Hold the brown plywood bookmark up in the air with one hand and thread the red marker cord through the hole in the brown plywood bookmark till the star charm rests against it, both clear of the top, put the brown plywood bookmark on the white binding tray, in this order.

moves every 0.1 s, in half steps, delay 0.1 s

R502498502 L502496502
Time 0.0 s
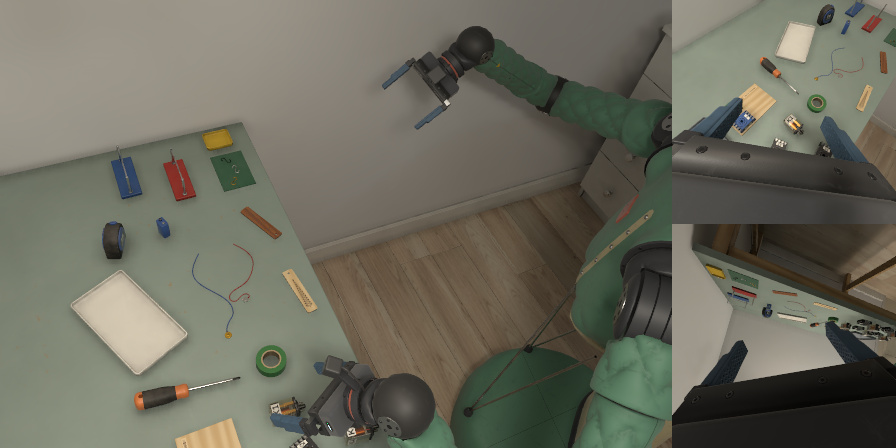C551 R555744531427554458566541437110e682789607 L503749356432565534555515582110e610804285

R502498500 L503498504498502500500
L502500510492506502494
R499500496498502498500 L498504523486512501500
R495500495497504496495 L495506536478518502493
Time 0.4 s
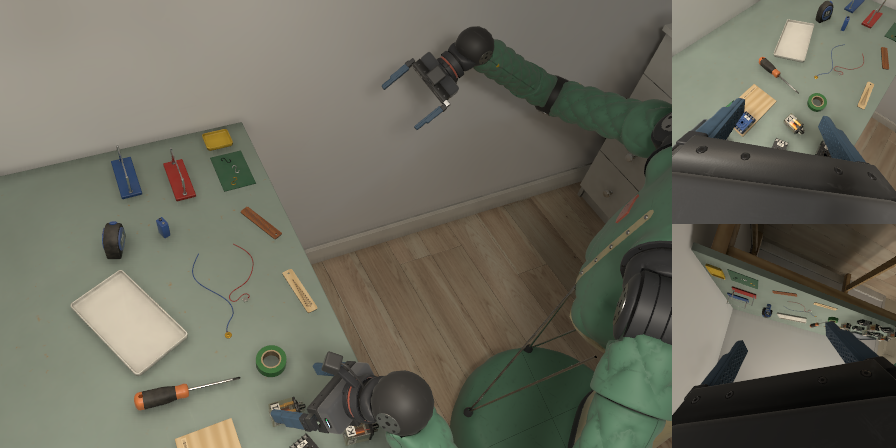C551 R555744530427554459566541437110e682789607 L503750358433566534558518580104e610803284

R493502493499506494500 L491510549470526502500
R491504494499506494491 L489514561464532503492
R488504490497508494500 L489514571460538504500
R487506486495510493496 L488514578458542502493
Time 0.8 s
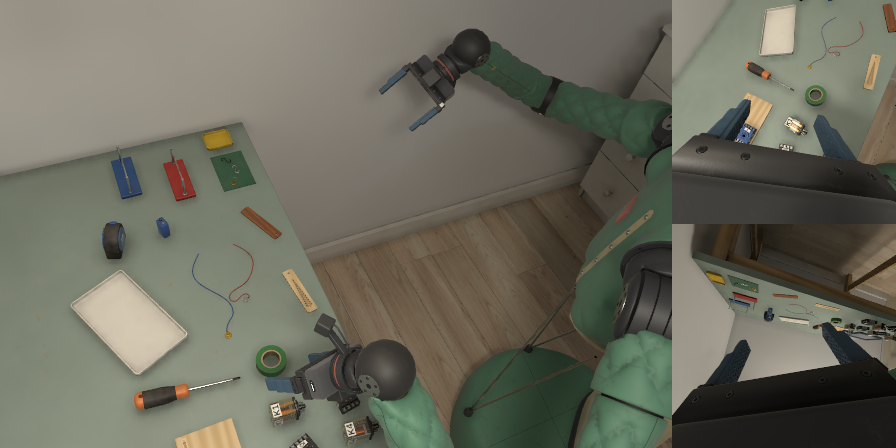C551 R553745529427557461565537433101e678789606 L500753370439573530572536559089e603789278

R488506488497508493500 L488510567465538500500
R490504490497506493500 L491508551475530499500
R490502492497506494500 L496506542482524499500
R493502493499506494500 L496502542482522501500
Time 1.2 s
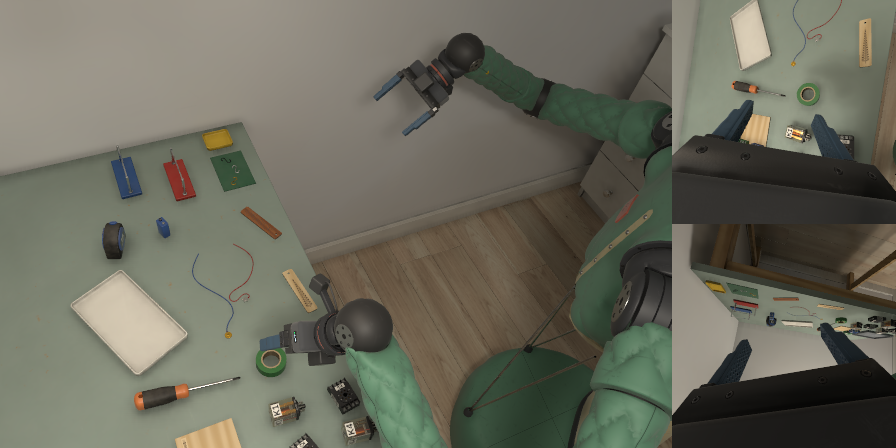C551 R549747526428559463563531428097e672789604 L497757383446580526584547528082e591764272

R493502493497506494494 L495502538484520501493e461404497
R493502493497506496500 L495502529488518500500e465454511
R492502491497506496500 L497502525489516498500e461522532
R492502491499504496500 L497502527489516498500e458562545
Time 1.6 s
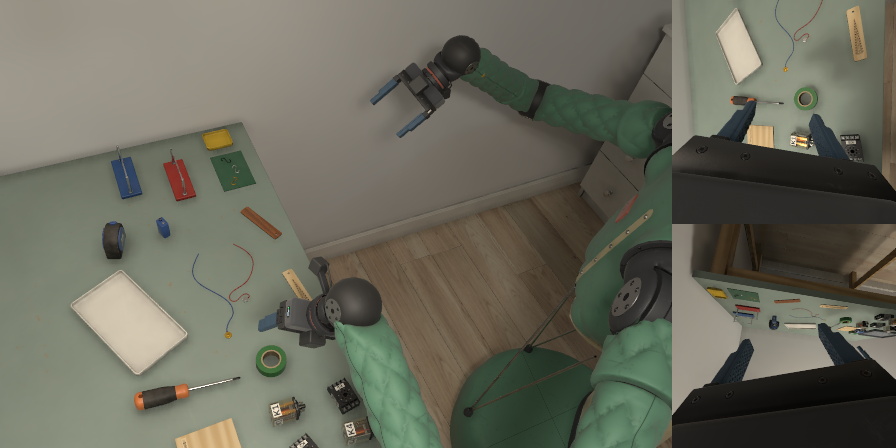C551 R547748524429562466560528425091e668789602 L495758390450583524586549510075e583746271

R493500493499504496500 L497502529488516500500e455572553
R495502493497506496500 L497504529488516500500e458570555
R493502493497506496494 L497504535488518500492e455572564
R486504489497508493500 L493506550482526499500e440574583
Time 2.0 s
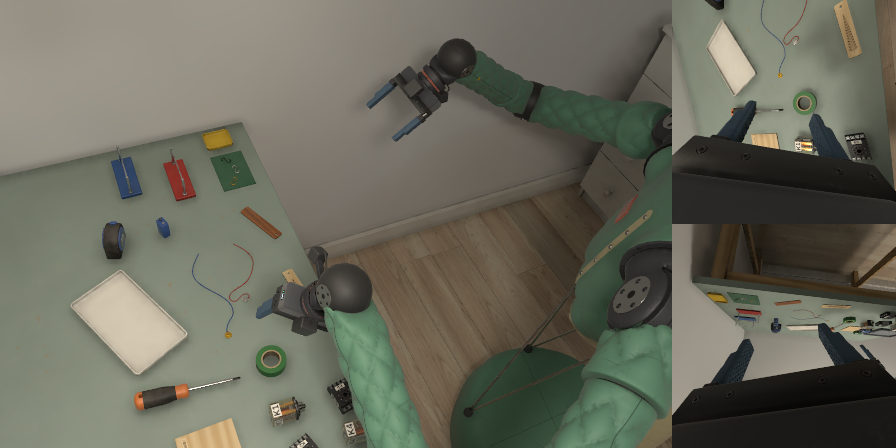C551 R545749522430563467558525422091e664790601 L494760396453586522587549495075e575758280

R478508482496512491488 L488510567475534499486
R471512477496516489500 L483514581473542497500
R470512473493518487494 L482516589471548495496
R468510473493518487500 L483516591472550493500
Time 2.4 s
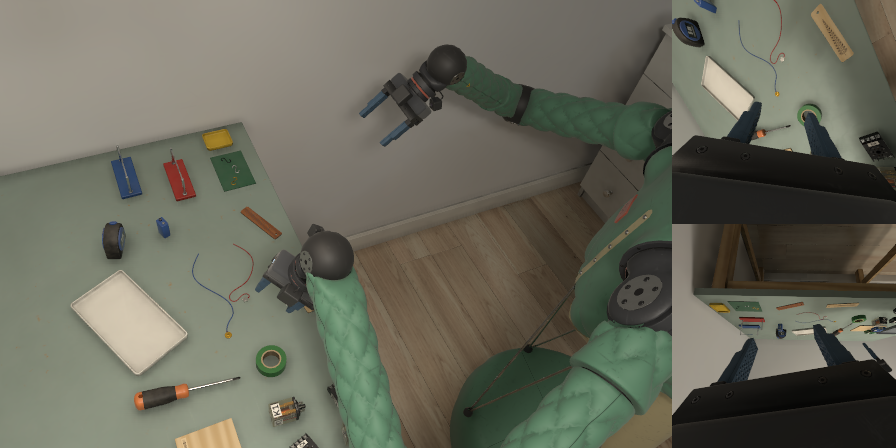C551 R539752518432568472552518416073e656790597 L490763412461590518582543462057e561769298

R468512471494518489495 L485516594472552493500
R468510471496520489500 L485518592474552493500e439514607
R468510471496520489494 L484520595476556492500e443510609
R468510471494518491500 L483522591478554492500e446482592
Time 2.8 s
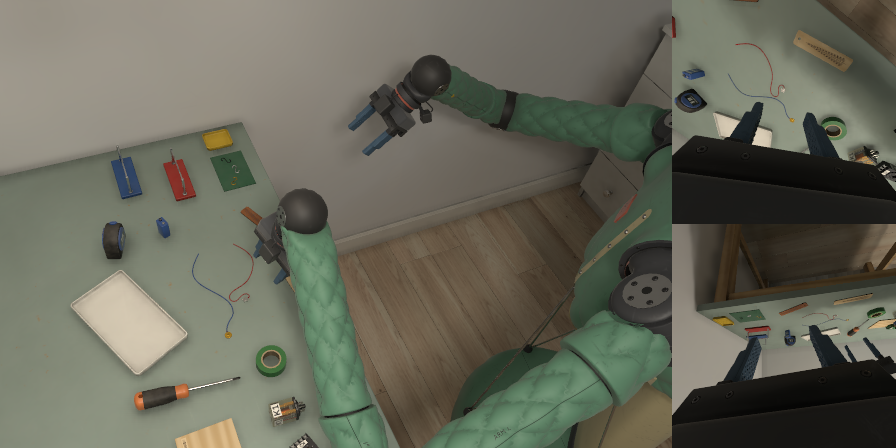C551 R531755512435573479540509409062e644790590 L486768432473596512561526425057e546772320

R468512471494518491495 L483524593480554492500e445448574
R470510473496518491500 L484522589482554489500e447426563
R470508473496518491496 L484524589484556489500e448420569
R473508477497516493500 L483526583486554489500e458444577
